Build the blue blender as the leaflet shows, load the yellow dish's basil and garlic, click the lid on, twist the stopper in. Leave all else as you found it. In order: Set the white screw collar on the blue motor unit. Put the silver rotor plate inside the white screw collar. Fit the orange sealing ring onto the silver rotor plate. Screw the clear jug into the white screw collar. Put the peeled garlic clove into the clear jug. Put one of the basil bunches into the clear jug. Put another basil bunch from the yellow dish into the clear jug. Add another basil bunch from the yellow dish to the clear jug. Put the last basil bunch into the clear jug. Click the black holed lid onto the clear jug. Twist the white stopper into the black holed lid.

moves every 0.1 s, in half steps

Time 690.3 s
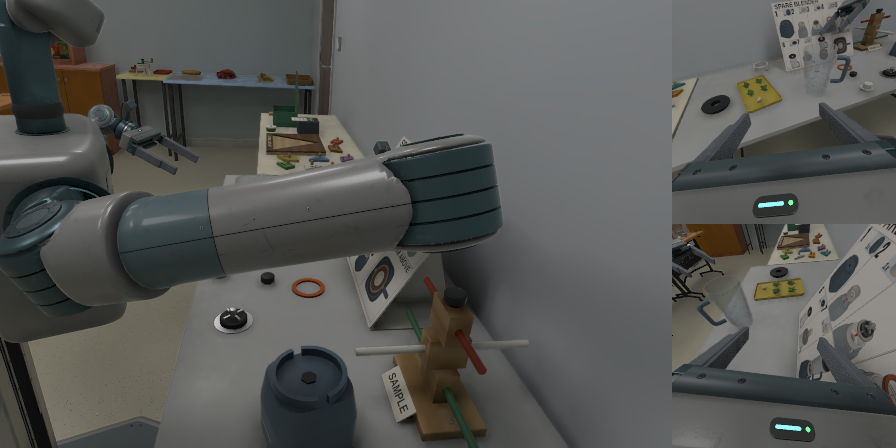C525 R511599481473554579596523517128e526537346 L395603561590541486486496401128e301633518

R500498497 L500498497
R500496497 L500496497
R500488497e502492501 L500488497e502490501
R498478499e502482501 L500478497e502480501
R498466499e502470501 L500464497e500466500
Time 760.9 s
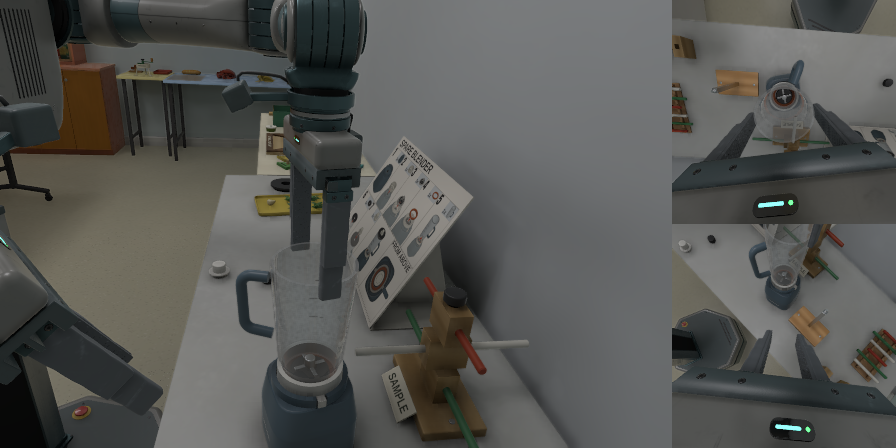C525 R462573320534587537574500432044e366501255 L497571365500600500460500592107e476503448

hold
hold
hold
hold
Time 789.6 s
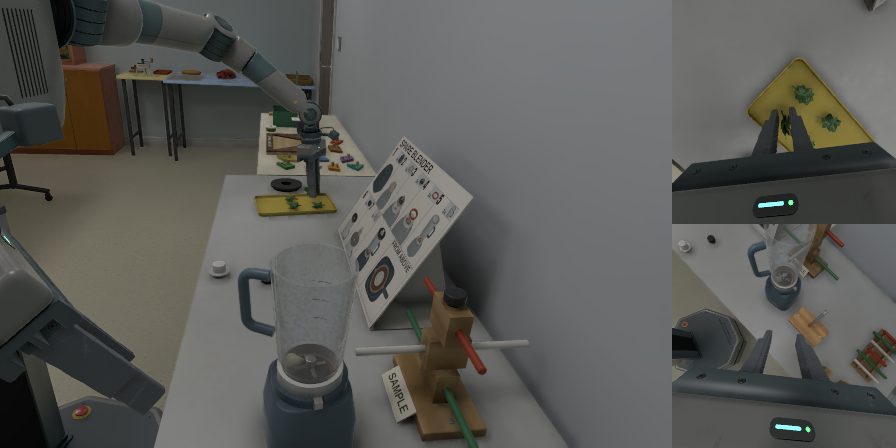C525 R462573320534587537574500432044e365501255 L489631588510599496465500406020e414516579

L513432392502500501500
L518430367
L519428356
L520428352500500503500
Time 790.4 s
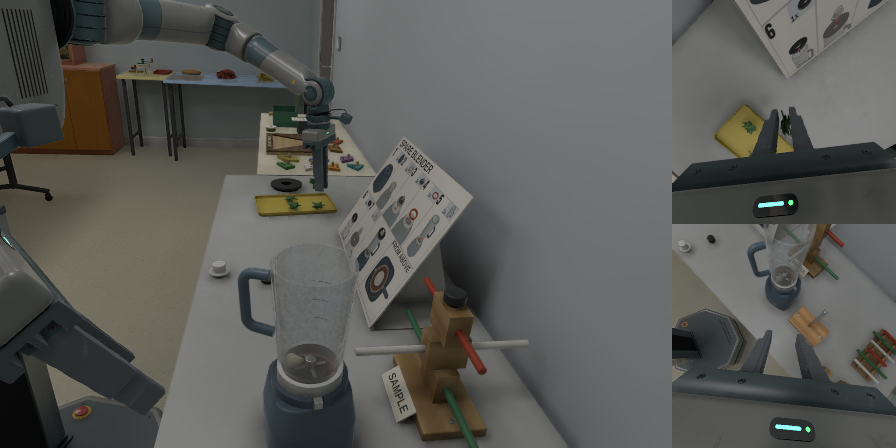C525 R462573320534587537574500432044e366501255 L495609543508600497465500406020e417510578

L519430347
L519430347
L520430349e581486455
L519430350500500503500e587482447
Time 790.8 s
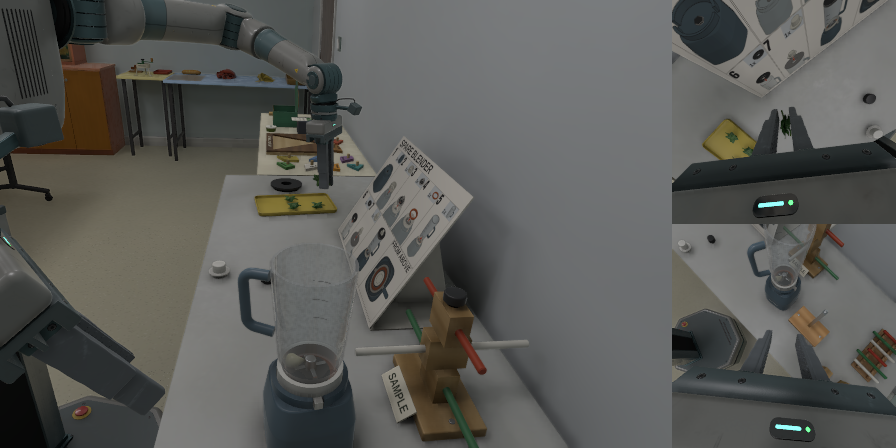C525 R462573320534587537574500432044e365501255 L499598519507600498465500406020e428508572

L519428350e595476438
L519428350
L519430350500500503500
L517430349
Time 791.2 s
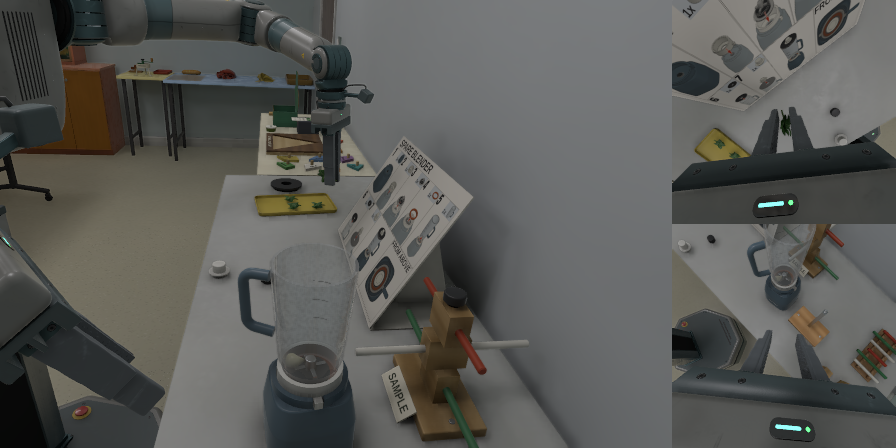C525 R462573320534587537574500432044e365501255 L502587495506600498465501406020e443504562

L517430349
L517430349500500503500e592470400
L519430350e590464390
L519430350e584458385
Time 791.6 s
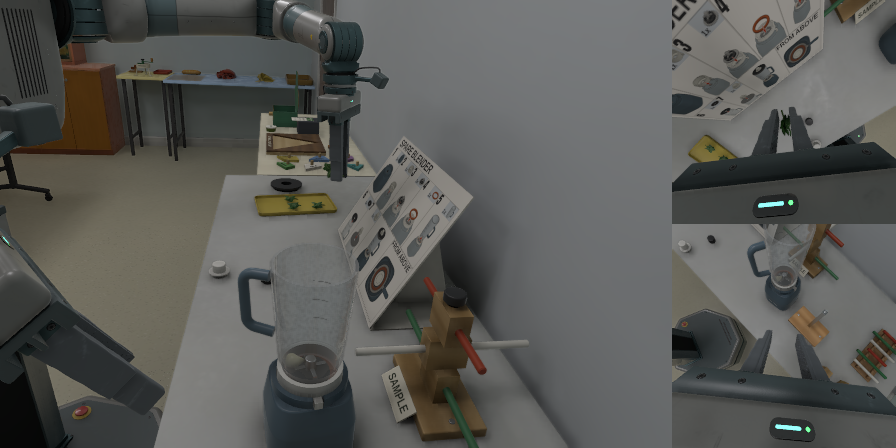C525 R462573320534587537574500432044e365501255 L506576470505600499465501406020e458500546

L518432352
L518432352499500502500
L515434352
L512438352499500502500
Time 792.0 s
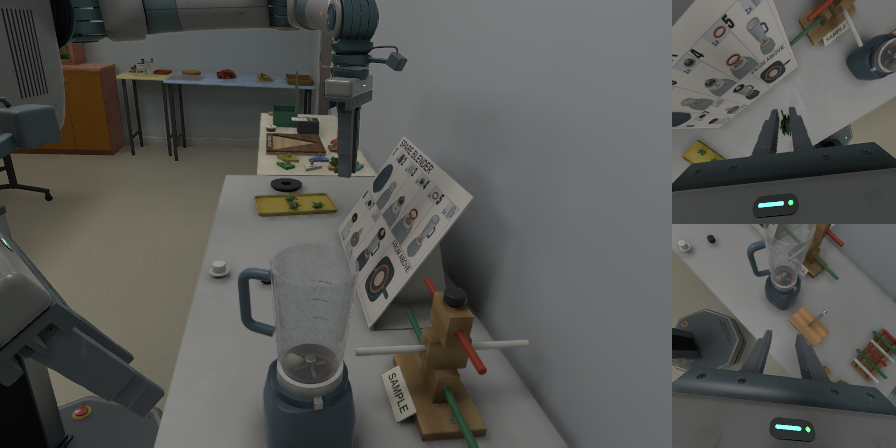C525 R462574320534587537574500432044e365501255 L509565446504600499465500406020e470494527

L506444353
L499452352500500503500
L493456350
L487464345e529476348
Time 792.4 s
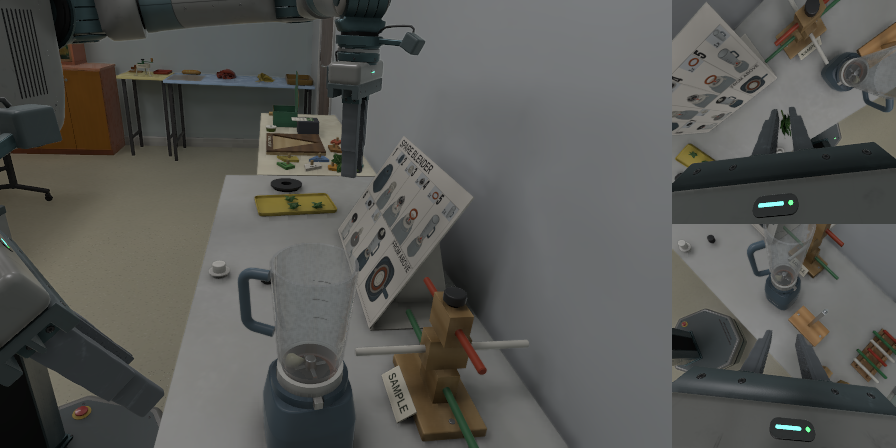C525 R462574320534587537574500432044e365501255 L509558421502600499465500406020e477489505

L480470341
L472478341500500500500
L465486340
L460492341
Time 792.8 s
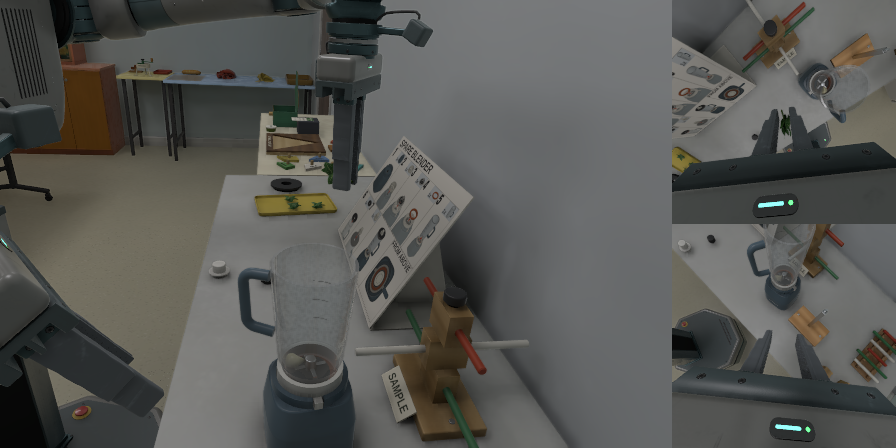C525 R462574319534587537574500432044e365501255 L505555395501600500465501406020e479486480

L458496342499500502500
L458508352
L462522366
L468544399
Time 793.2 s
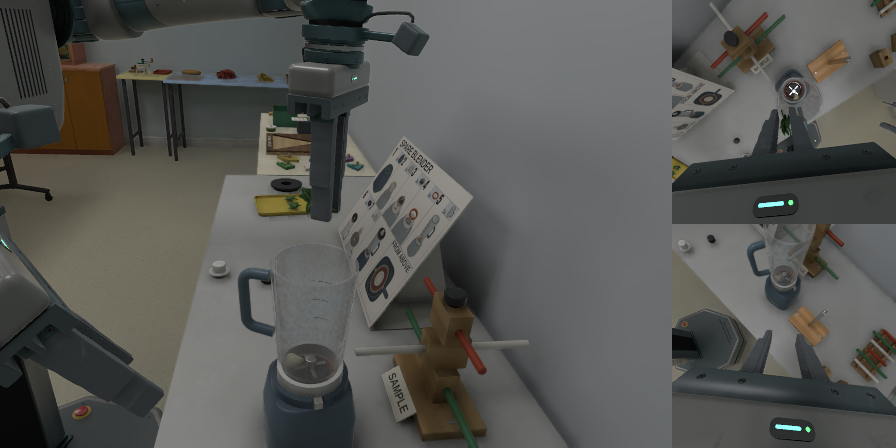C525 R462574319534587537574500432044e365501255 L499557371500600500465500406020e477487456

L479558434500500500500
L488548467
L494528488
hold
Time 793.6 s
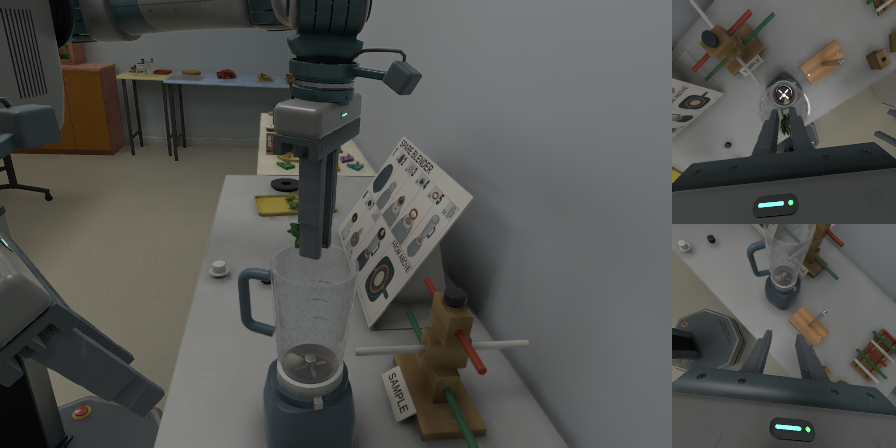C525 R462574320534587537574500432044e366500255 L497564365500600501465501406020e475492447

hold
hold
hold
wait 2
L498498506
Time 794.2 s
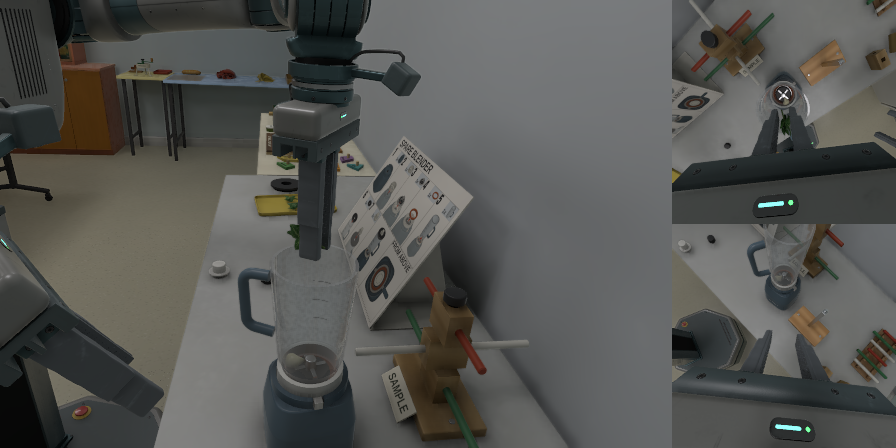C525 R462574319534587537574500432044e365500255 L497564365500600500465500406020e475493447

hold
L498498506
hold
hold
hold
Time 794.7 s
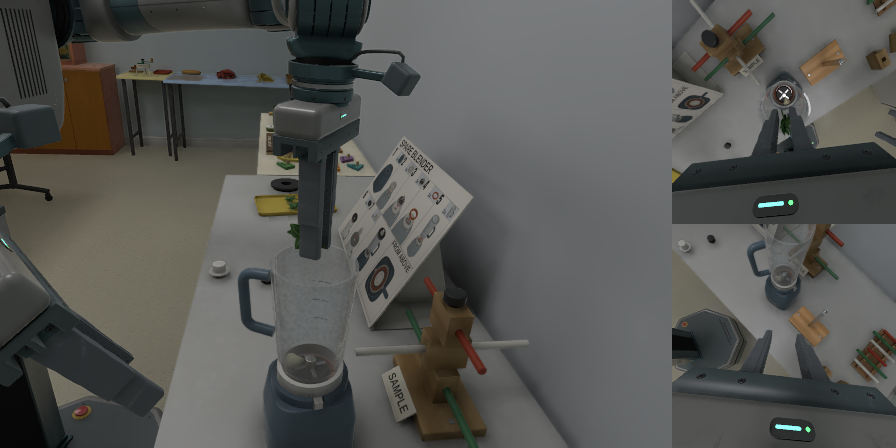C525 R462574320534587537574500432044e365500255 L497564365500600500465500406020e475493448

L497536503
L497572503
L497604503
L499614502
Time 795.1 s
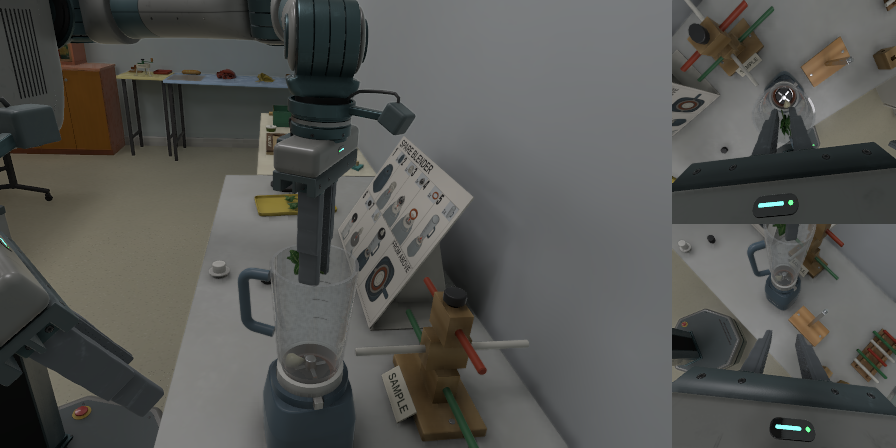C525 R462573320534587537574500432044e365501255 L497575365500600500465500406020e476498447

L499616502
L497614503
L497594503
L497570503
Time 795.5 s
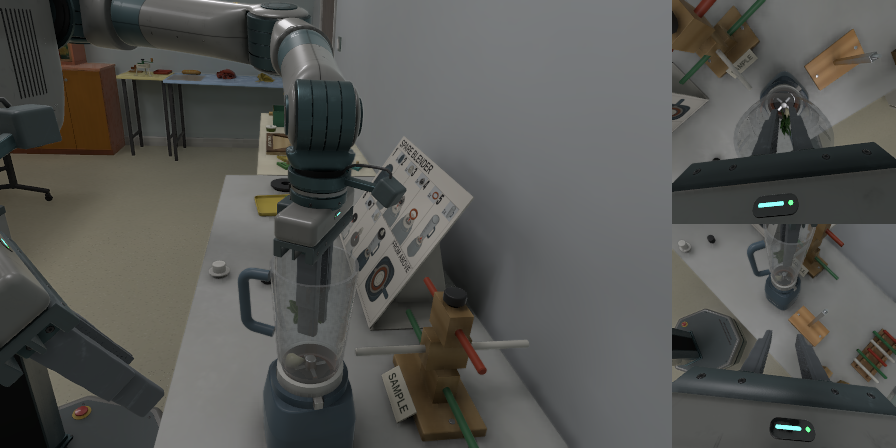C525 R462574320534587537574500432044e365500255 L497593365500600501465500406020e475509446

L497540503
L497518503
hold
hold
hold
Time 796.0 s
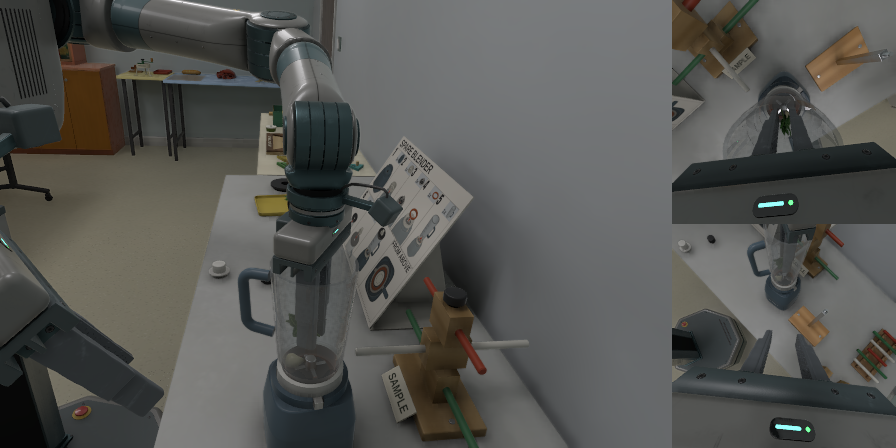C525 R462573320534587537574500432044e365500255 L497597365500600500465500406020e475512446

L499498502500500500514
hold
hold
L497496503
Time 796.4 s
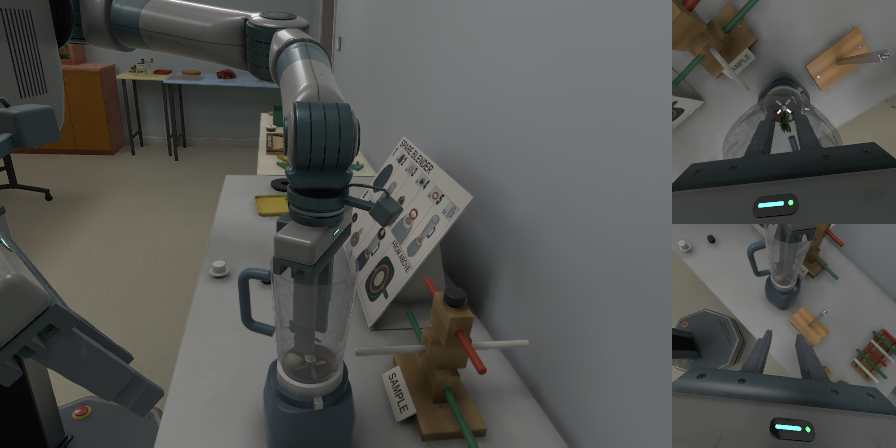C525 R462574320534587537574500432044e365500255 L497597365500600500465500406034e475512446

hold
hold
hold
hold
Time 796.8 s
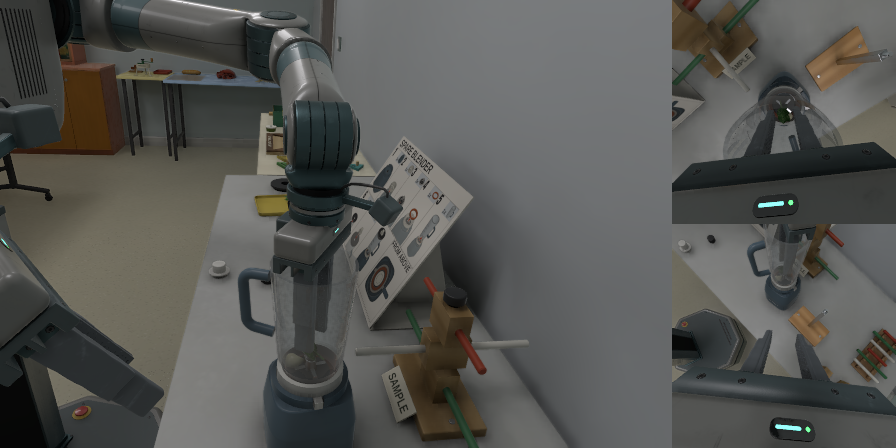C525 R462574320534587537574500432044e365500255 L497597365500600500465500406034e475512446

hold
hold
hold
hold
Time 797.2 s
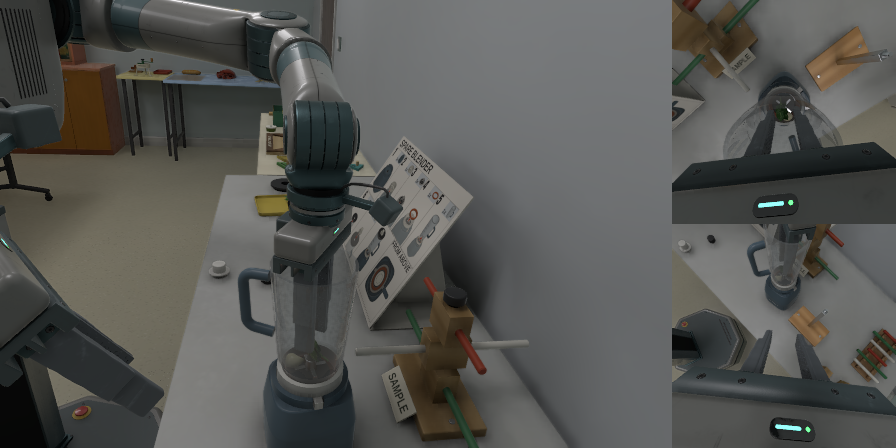C525 R462574320534587537574500432044e365500255 L497597365500600500465500406034e475512446

hold
L499472502
L497442503
L497404503
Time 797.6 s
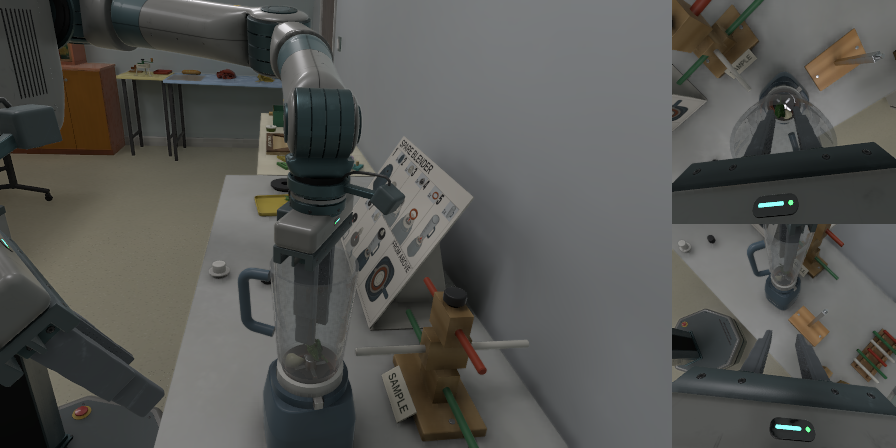C525 R462574320534587537574500432044e365500255 L497592365500600500465500406034e475510446

L497380503
L497364503
L498360506
L494370521
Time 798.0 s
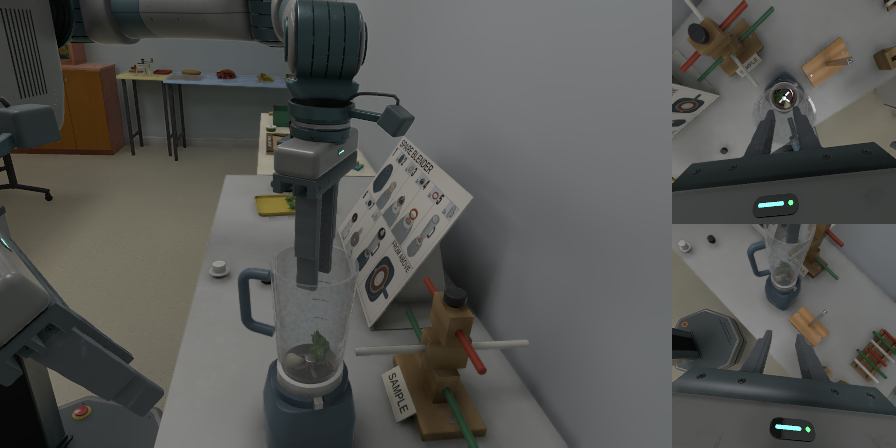C525 R462573320534587537574500432044e365500255 L497571365500600500465500406034e476498448

L490388541
L487422580500496500500
L481452619498494499500
L477478649500492497500
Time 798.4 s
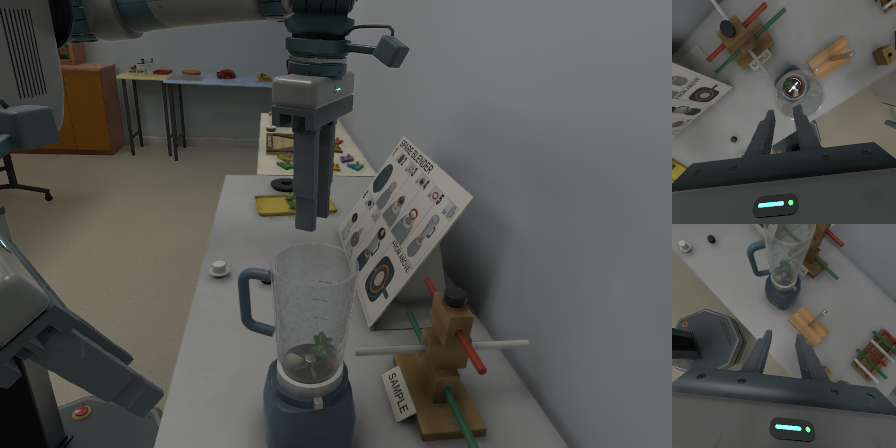C525 R462574319534587537574500432044e365500255 L495559378501600500467500406034e478489459

L474492665500492497514e513484661
L472500673501492498500e504488663
L471508675500490500500e494496665
L470516677502490501500e484504668
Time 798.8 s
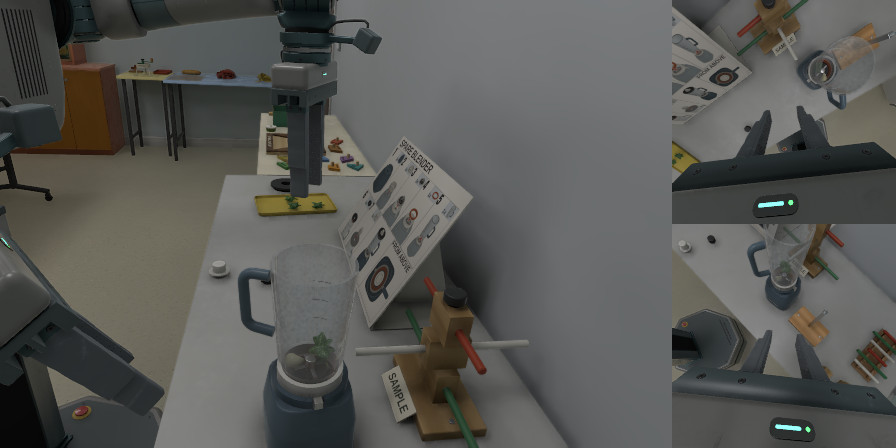C525 R462573320534587537574500432044e365501255 L492559405503600499472500404048e479486486

L471524678502490501500e474512667
L472532673500490500500e465516660
L474536665501492498500e459524652
L474542659501492498500e451530646
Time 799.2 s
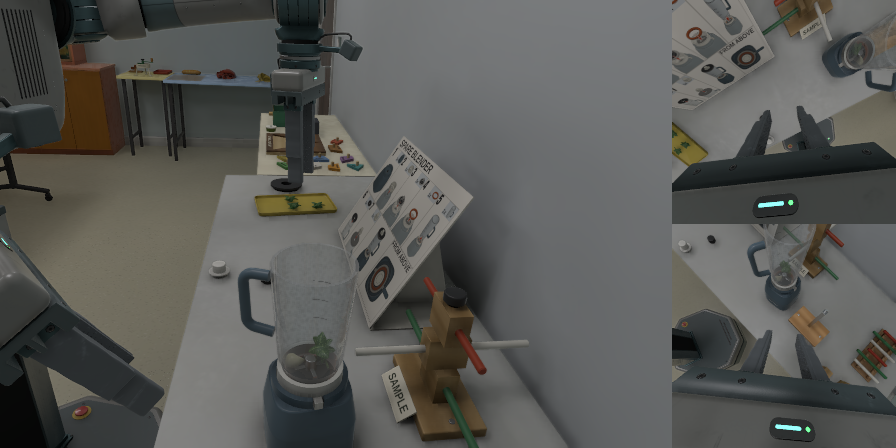C525 R462573320534587537574500432044e365501255 L488564432504600499477500403048e474488514

L473546656501492498500e443534639
L472552658500490500500e432538641
L474554659500490500500e421540642
L474558662500490500500e411540634
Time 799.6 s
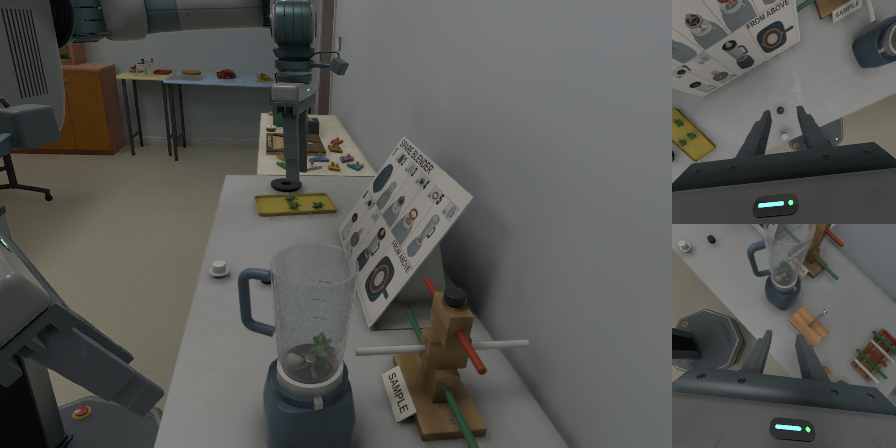C525 R462573320534587537574500432044e365501255 L484572457505600499482500402048e464494537

L474558662501492498500e401538631
L474560662501492498500e392534623
L475558660500492497500
L474558659500490497500
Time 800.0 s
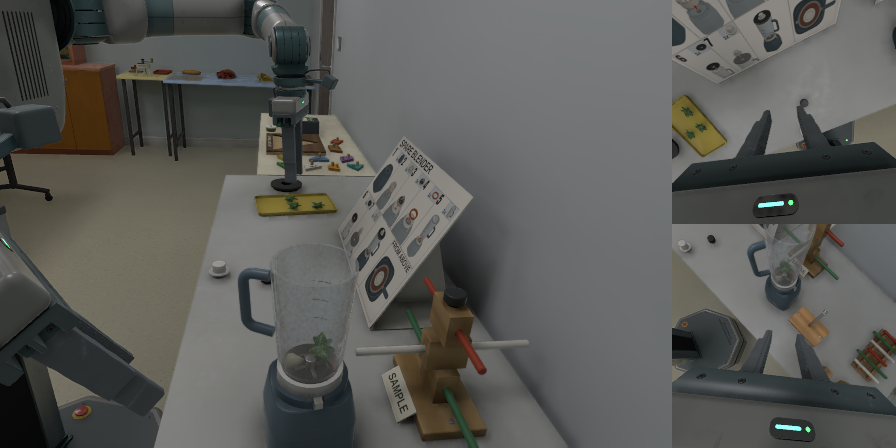C525 R462574320534587537574500432044e365501255 L480582483506600499486500401048e446500559

L474556659500490497500
L472558661501490498500e371524586
L475558660501492498500
L475560660501492498500
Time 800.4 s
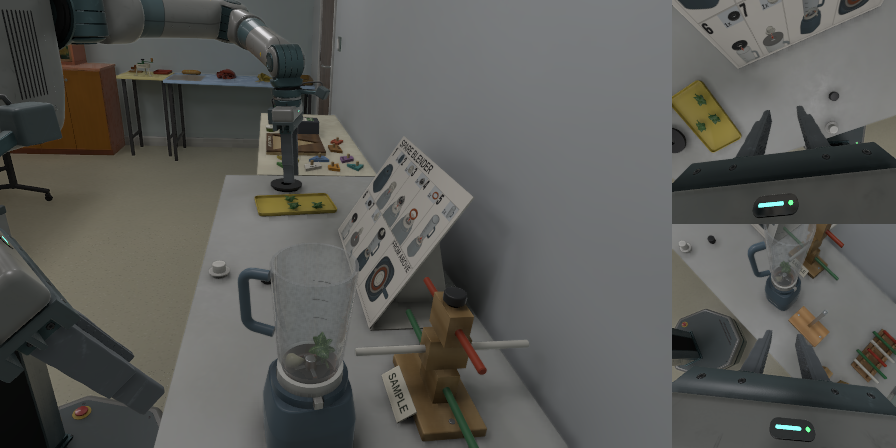C525 R462573320534587537574500432044e365501255 L476591509507600499492500400048e425504574

L474560659500492497500
L474558662501490496500
L474558659501490496500
L475558660503490497500
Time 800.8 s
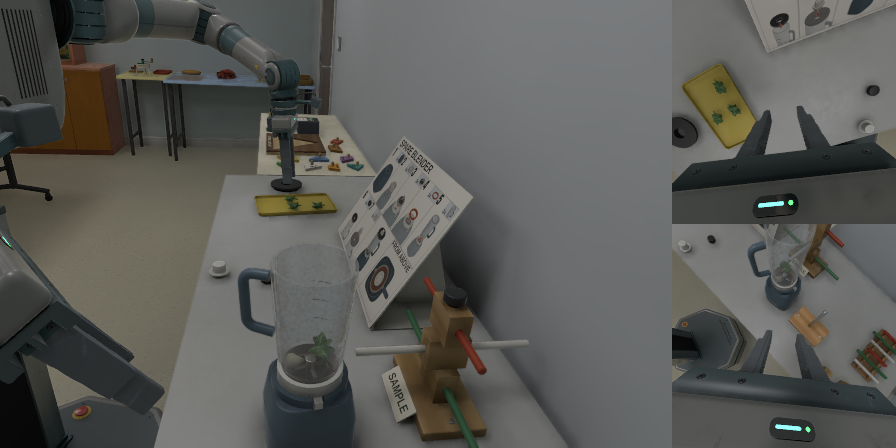C525 R462573320534587537574500432044e365501255 L473601535508600499497500400048e404507583

L474558659501492498500
L475558660501492498500
L475556660500492497500
L474556659501490496500
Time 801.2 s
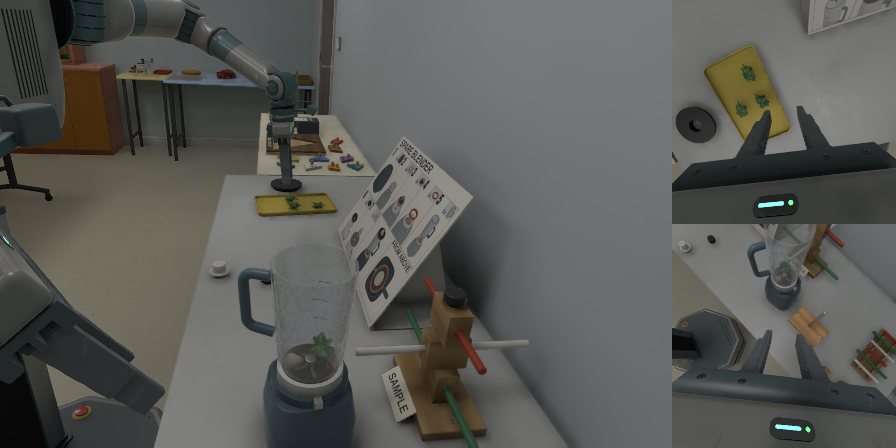C525 R462573320534587537574500432044e366501255 L469611560509600499501499400048e392507586

L474558659501490496500
L475560648
L480560629501492498500
L485552588
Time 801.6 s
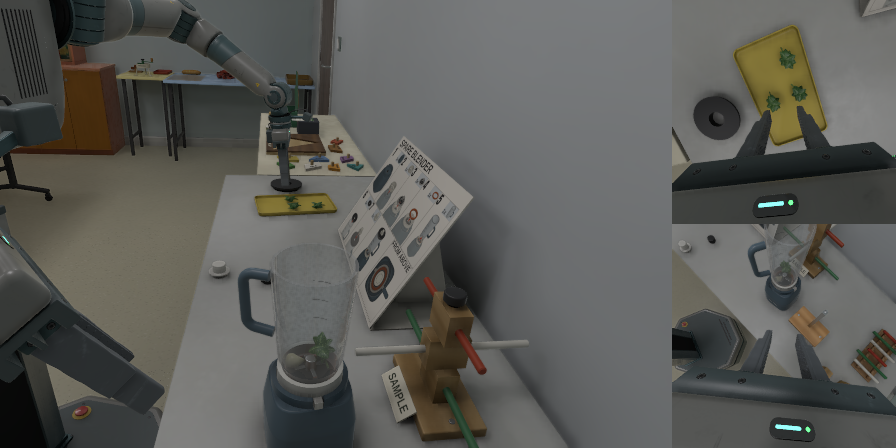C525 R462573320534587537574500432044e366501255 L465621583510600500506499400048e388506586

L492542548
L496526517
L497514503501500498500
hold
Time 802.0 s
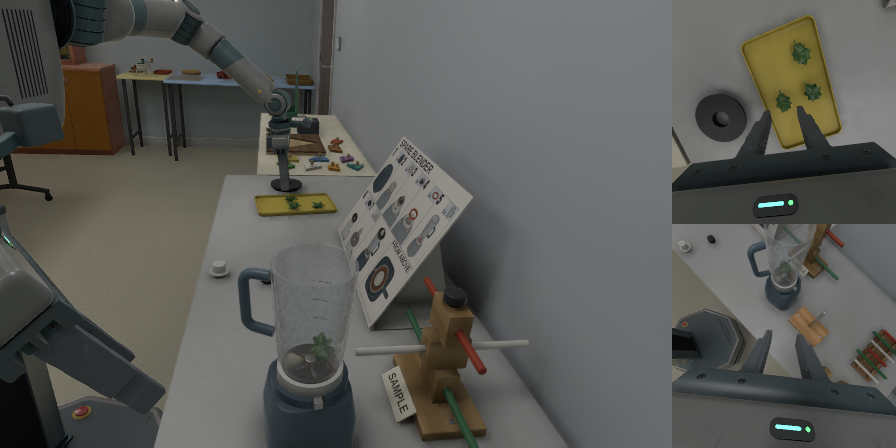C525 R462573320534587537574500432044e366501255 L465626587510599500507499400048e390507586

hold
hold
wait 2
L498498496
hold
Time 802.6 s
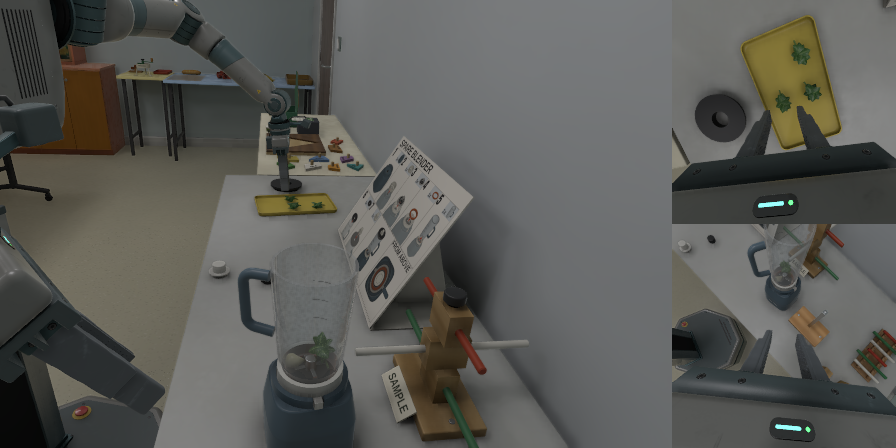C525 R462573320534587537574500432044e366501255 L465626587511599500507499400048e390507586

L498498496
hold
hold
L507506498500504500500
L517518498501510498500
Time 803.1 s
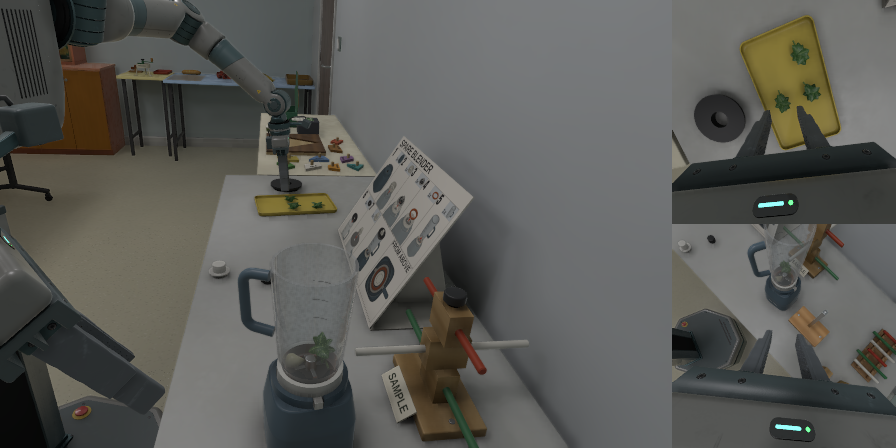C525 R462573320534587537574500432044e366501255 L465626587511599500506499400048e390507586

L524532499501514498500
L527540499503514500500
L518544500502510501500
L511542499
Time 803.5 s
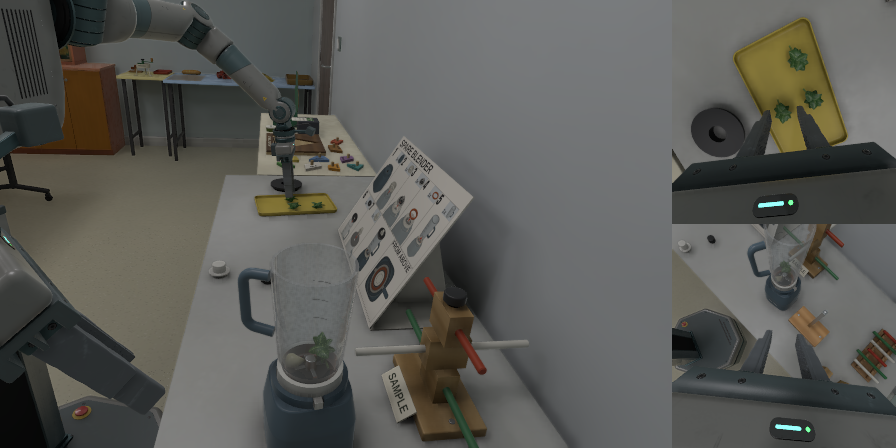C525 R462573320534587537574500432044e366501255 L469632587511599500499500400048e397510584

L503534500
L500526500
hold
hold
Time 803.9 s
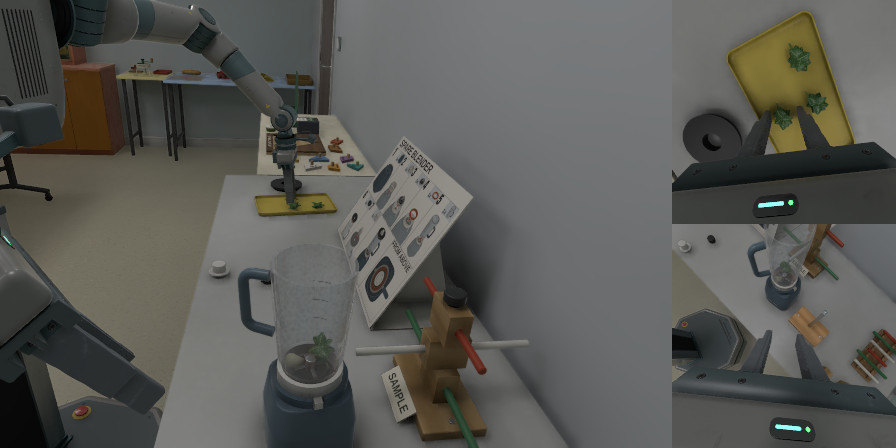C525 R462573320534587537574500432044e366501255 L470637587510599500498500400048e401512583

L498500499
L498498499500500500497
hold
L498498499500500500497
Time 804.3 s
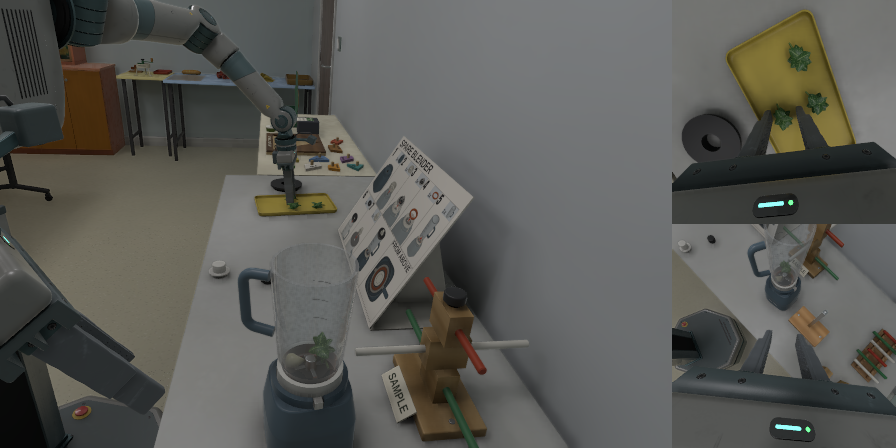C525 R462573320534587537574500432044e366501255 L470638587510599500498500400045e401512583

hold
L498498499500500500497
hold
L498498499500500500497
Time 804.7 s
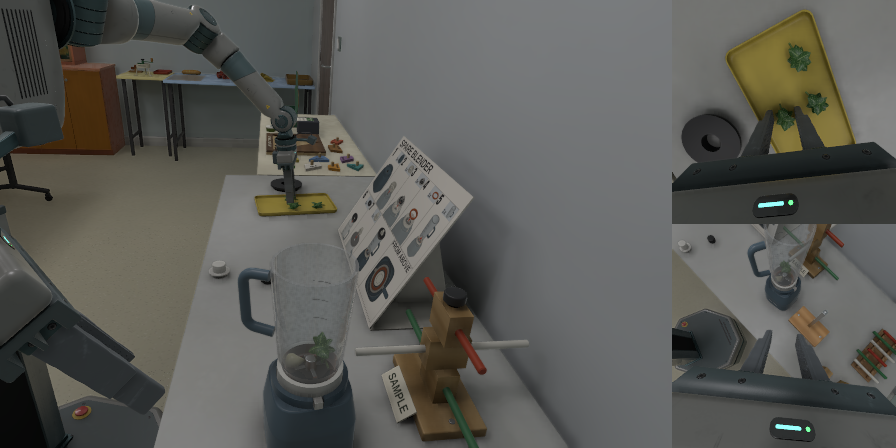C525 R462573320534587537574500432044e366501255 L470638587510599500498500400039e401512583

hold
L498498499500500500497
hold
L497498500501500498497
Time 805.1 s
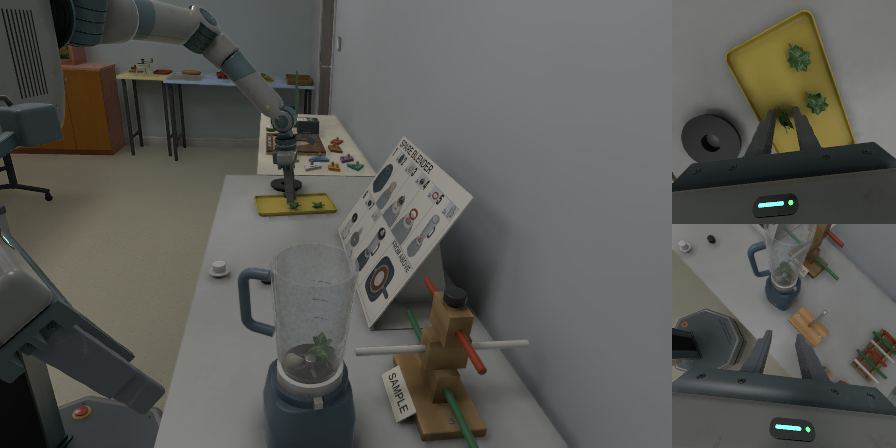C525 R462573320534587537574500432044e366501255 L470638587510599500498500400033e402512583

hold
L497496500498500499497
hold
L500498500500500500497
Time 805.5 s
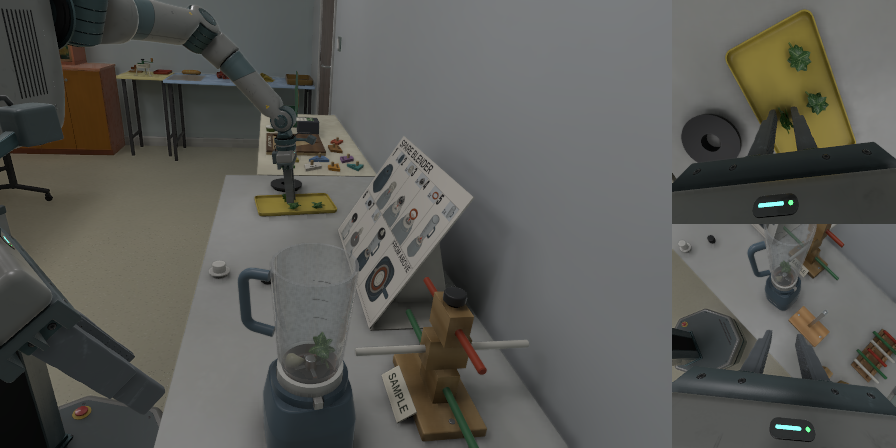C525 R462573320534587537574500432044e366501255 L470638587511599500498500400027e401512583

L498498499
L498498499500500500497
hold
L498498499500500500497
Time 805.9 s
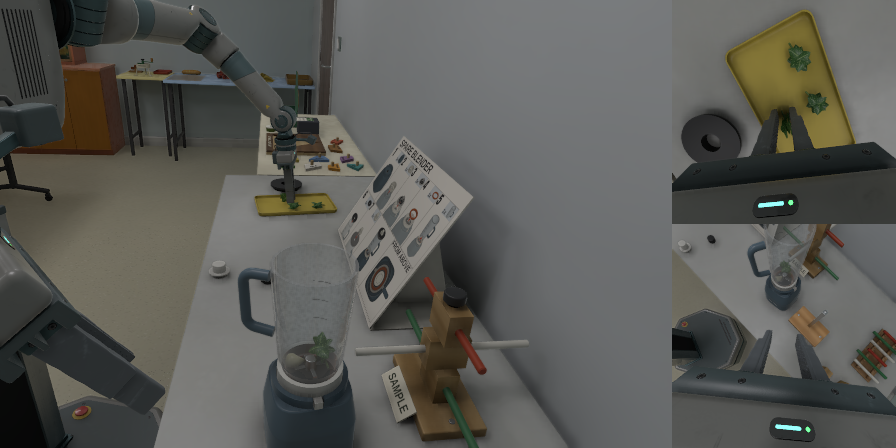C525 R462573320534587537574500432044e366501255 L470638587510599500498500400021e401512583

L498498499
hold
hold
L498486499
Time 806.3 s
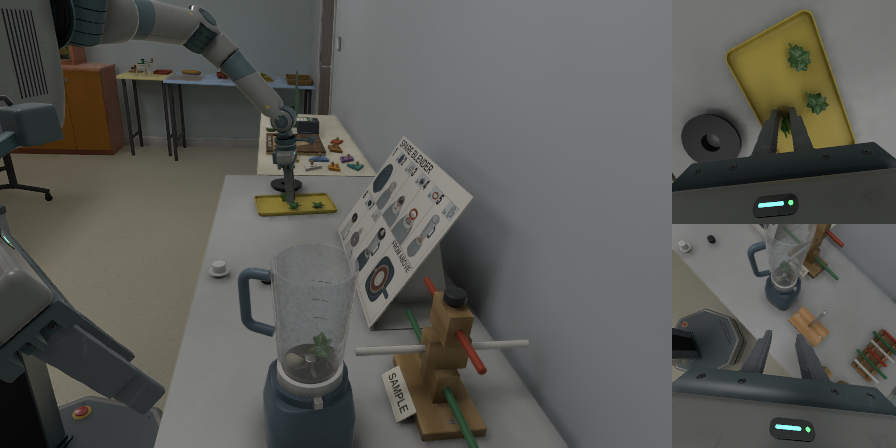C525 R462573320534587537574500432044e366501255 L470638587510599500498500400020e401512583

L498472496
L501454483
L503442458
L508432421
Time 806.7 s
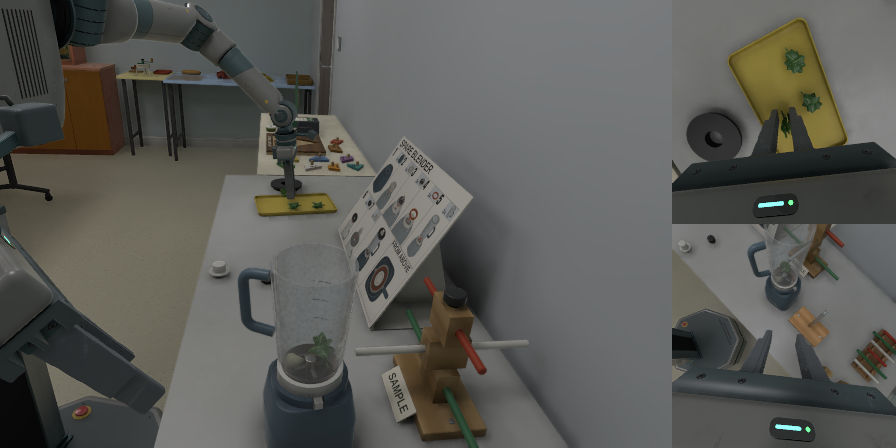C525 R462573320534587537574500432044e366501255 L470632584510599500498500400020e398510584

L511426388
L515422365500500503500
L516420353
L517420349
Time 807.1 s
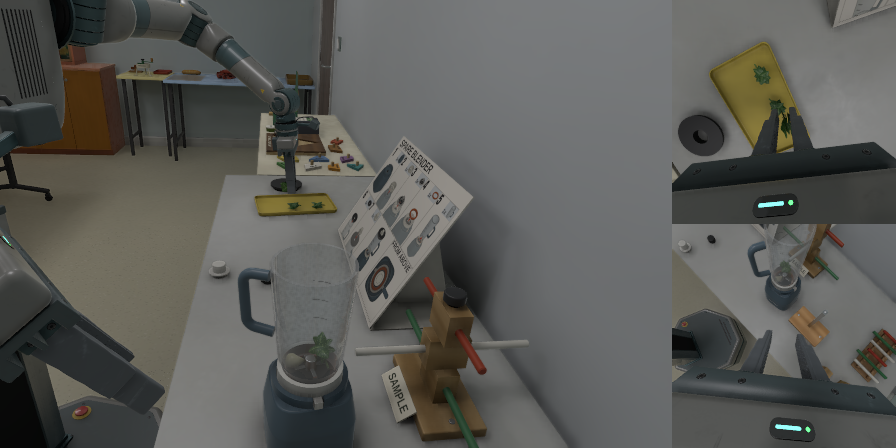C525 R462573320534587537574500432044e366501255 L473620565510600500498501400020e397508585

L517422349499500502500
L517420349499500502500
L516420348
L516422348499500504500e583498475
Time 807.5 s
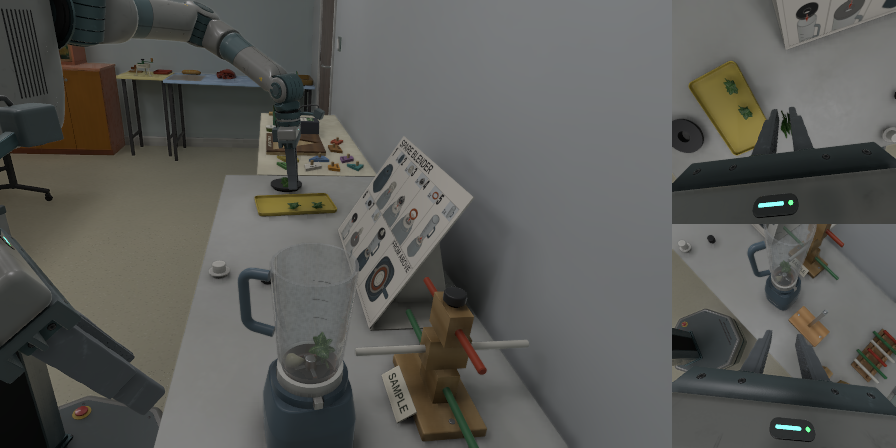C525 R462573320534587537574500432044e366501255 L476608540509600500498501400020e403508583

L516422348e596492467
L516422348
L516422348
L516420348500500503500
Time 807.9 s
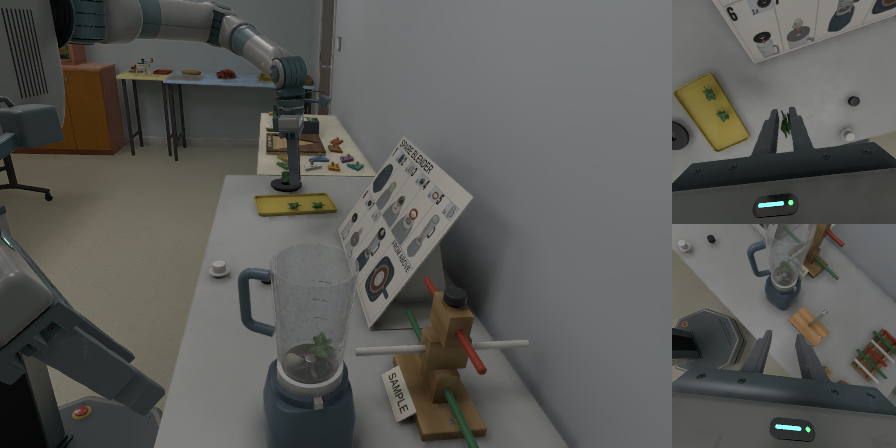C525 R462574320534587537574500432044e366501255 L479595516508600500499500400020e419507577

L516420348
L516420348e626478422
L516420348497500503500e623470409
L515422349e622464398
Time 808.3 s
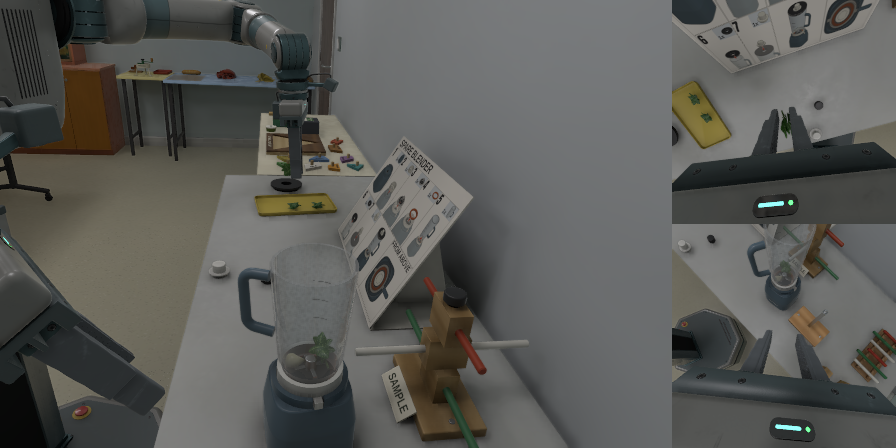C525 R462573320534587537574500432044e365501255 L482583491507600501499501400020e438504565

L515422349
L515422349500502503500
L516420348
L516422348500500503500
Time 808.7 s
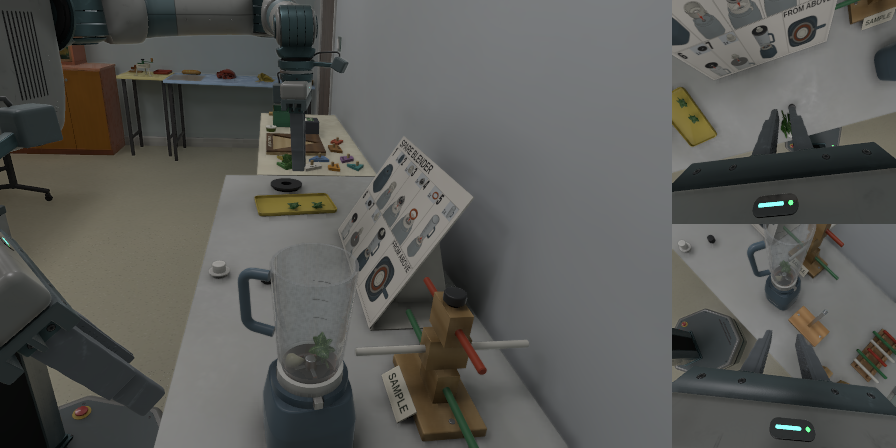C525 R462573320534587537574500432044e365501255 L485570466505600501498501400020e457498547

L516422348499500502500e587450362
L516426351499500502500
L515432352499500502500
L514442354
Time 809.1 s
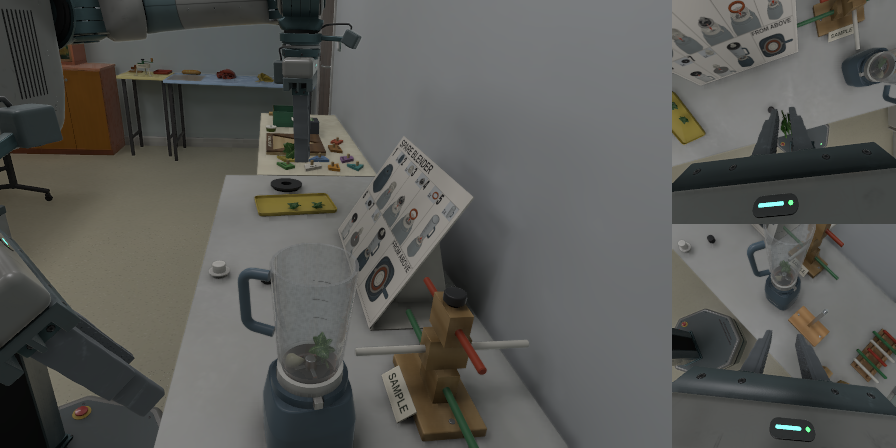C525 R462573320534587537574500432044e365501255 L488558442504600501498501400020e470490525

L515450352499500502500
L516458348499500502500
L519468340
L519478335499500502500e525486330
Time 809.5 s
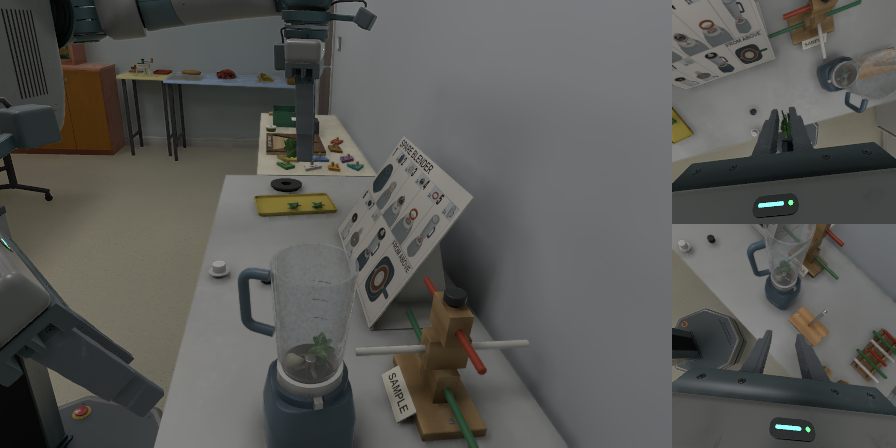C525 R462574320534587537574500432044e365501255 L491551417502600501498501400020e477486501

L518490332e515492329
L518502332497500500500
L517514333497500500500
L518524339
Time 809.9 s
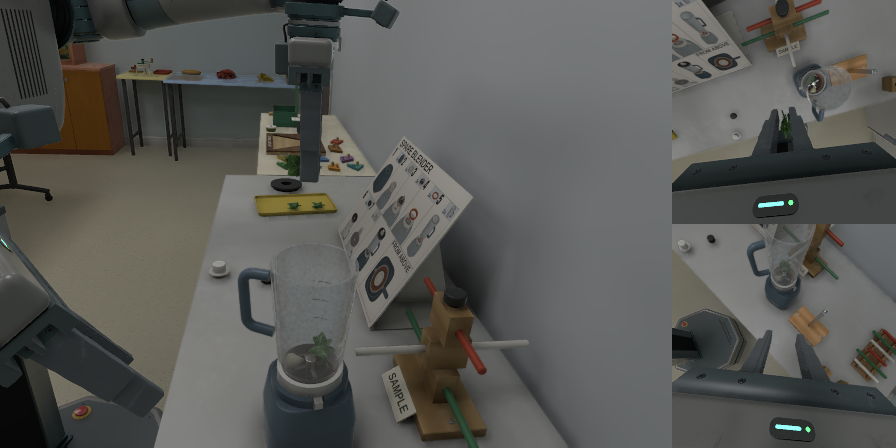C525 R462574319534587537574500432044e365501255 L494551389501600501498501400020e479485473

L517534349497500500500
L515552381
L510570415
L507592454
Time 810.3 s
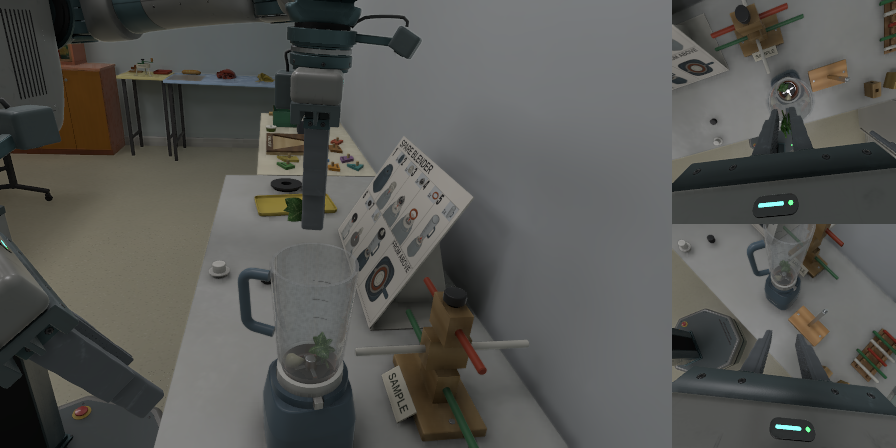C525 R462574319534587537574500432044e365501255 L496558367500600501499501400019e476491451

L504606483
L503616497498500499500
L500620503
L499620502
